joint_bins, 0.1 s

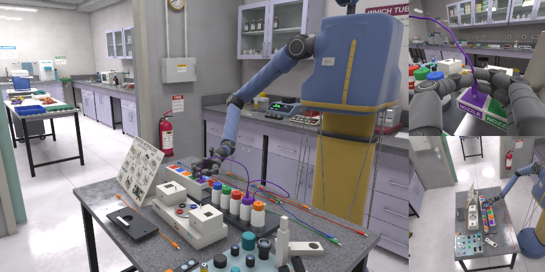R joints -2 53 -39 99 27 5 139, 755 -393 149, 96 28 -5, 28 -96 -5, 1, tips 0 -16 159, 15 4 160, -15 11 162. Torso joints 917. Base. Camera 1671 472 690, -71 -65 -27, -67 74 -1

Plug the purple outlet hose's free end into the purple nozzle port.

128 128 128 127 128 129 128 0 128 130 127 128 127 127 128 127 127 128 128 128 128
